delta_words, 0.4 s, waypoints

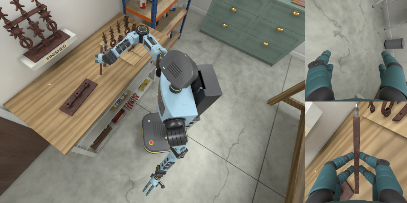R -320 853 729, -49 71 51, 87 43 24, 5, tips 19 -9 130, 19 12 131, -19 12 131, -19 -10 131. L 79 1401 -142, -34 70 -63, -65 -66 -38, 112, tips 19 66 131, 19 -66 131, -19 -66 131, -19 66 131. Base. Camera 1827, 6 90 43, 100 -7 0

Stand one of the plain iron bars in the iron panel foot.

R left 105 up 28 near 151 tipaway 17 ccw 11 tipleft 7 close 5t500524486i500461471m500461472r500535473 L right 0 tipaway 0r500500500 B500500500
